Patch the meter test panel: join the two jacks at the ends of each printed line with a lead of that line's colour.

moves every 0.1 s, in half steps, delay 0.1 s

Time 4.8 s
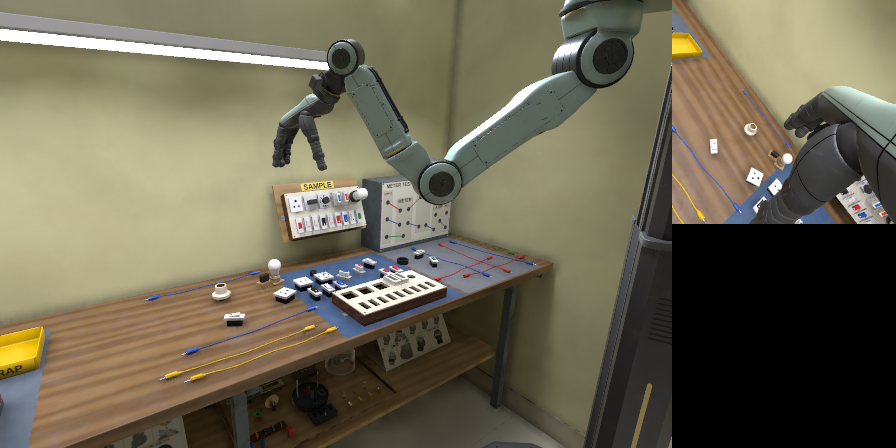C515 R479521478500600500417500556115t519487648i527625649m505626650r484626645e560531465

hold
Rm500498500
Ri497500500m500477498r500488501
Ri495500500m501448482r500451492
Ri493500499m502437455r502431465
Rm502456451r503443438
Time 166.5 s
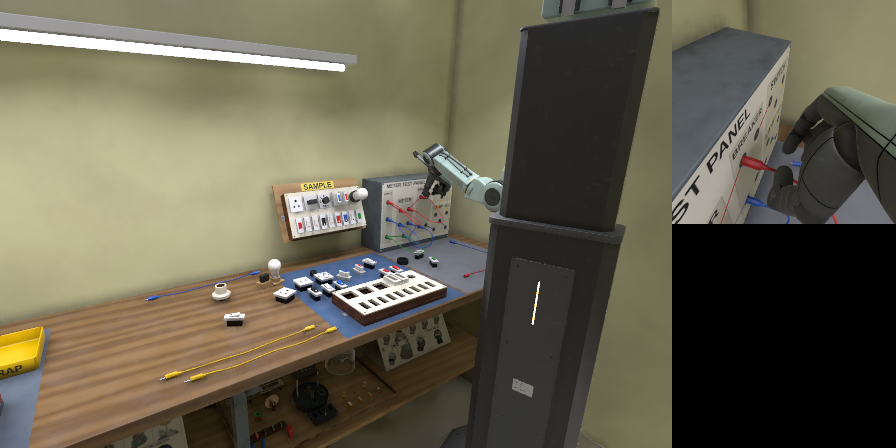C515 R608575651477589540586500551009t521536628i523576631m509553581r487549572e635554539

R593526438498546500500m499500506r500500505
R598546450496552498500i500499500r500500504
R600554460496554498500
R603560467496554496500m500500501
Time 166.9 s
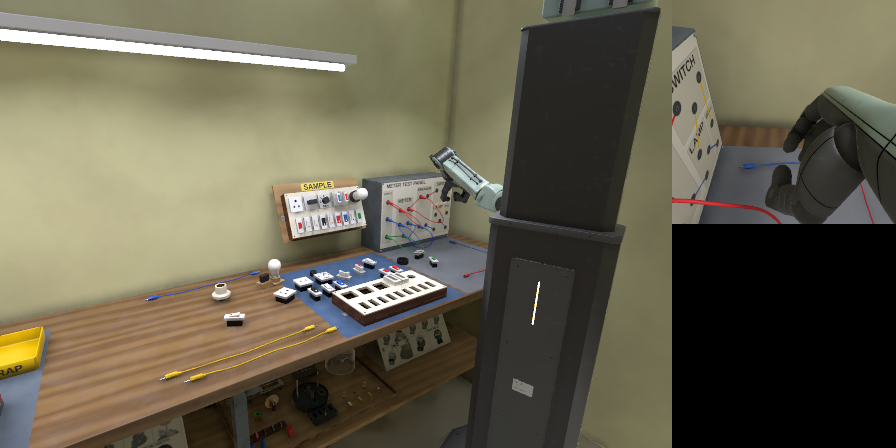C515 R629581638491589544598501519009t522537628i524577631m508552589r487548579e640559531

R603562473496552494500
R603562475496552494500
R601562476496554496500
R601560470496556496500
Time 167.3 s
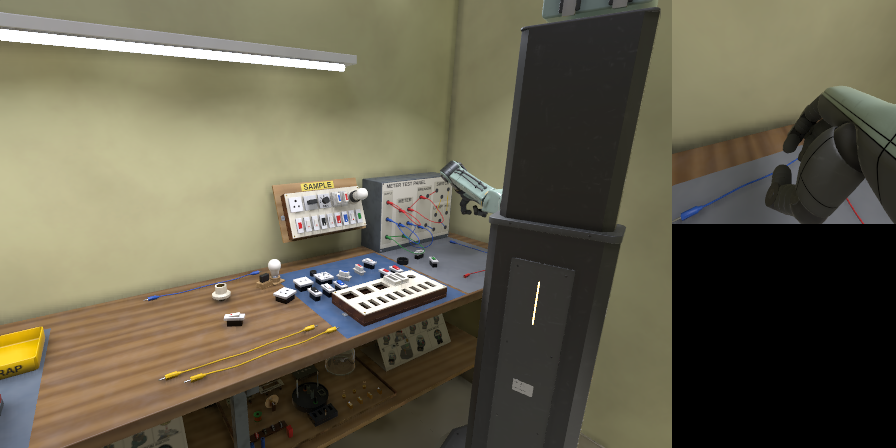C515 R652595632510590542598499480008t522537628i524576631m508552589r487548580e645560530

R596558462496558496500
R592558454498560498500
R590558446498560498500
R584560442498560500500
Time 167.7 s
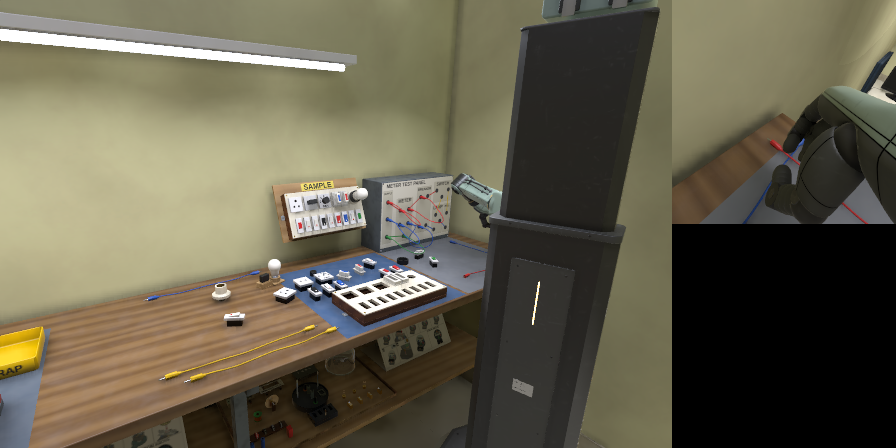C515 R674608622528591532580497439008t522537628i524576631m508552589r487548580e649558535

R578562445500556500500
R560562459500542500500
R541556478498526502500
R520532491498514502500
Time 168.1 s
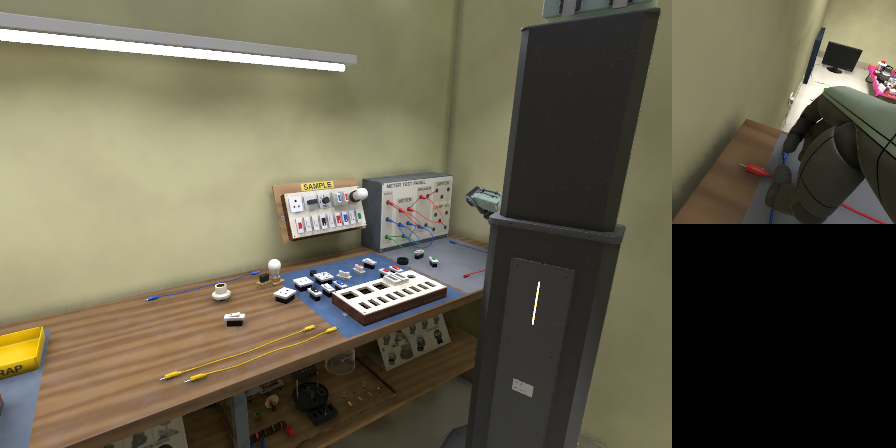C515 R690623610537591519551497414008t522537628i524576631m508552589r487548580e656556541

R506508498500504500500
hold
hold
hold
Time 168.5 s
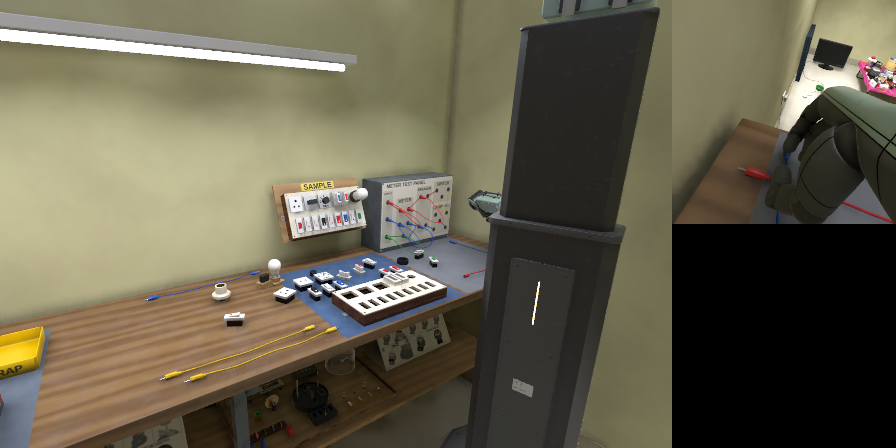C515 R691624610538591518549497413008t522537628i524576631m508552589r487548580e656556541

hold
R515514511500494500500
R529530521500490500500
R529542519500490500500
